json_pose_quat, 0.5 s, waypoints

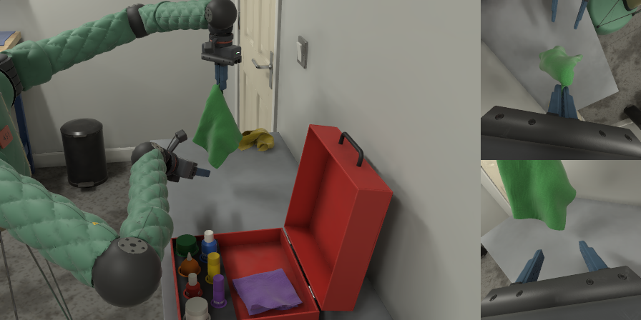R 641 13 109, 62 60 -50, 69 -72 0, 69. L 736 141 316, -1 0 -100, -72 69 0, 2. Base. Camera 532 -1376 831, 15 88 -45, 99 -17 1
{"right": {"position": [0.641, 0.013, 0.109], "rotation": [0.188, -0.804, -0.324, -0.463], "gripper": 0.069}, "left": {"position": [0.736, 0.141, 0.316], "rotation": [0.003, 0.392, -0.920, 0.000], "gripper": 0.002}, "base": [0.000, 0.000, 0.000]}

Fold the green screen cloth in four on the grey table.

{"right": {"position": [0.640, 0.012, 0.109]}, "left": {"position": [0.735, 0.137, 0.310], "rotation": [0.001, 0.540, -0.842, 0.000], "gripper": 0.003}}
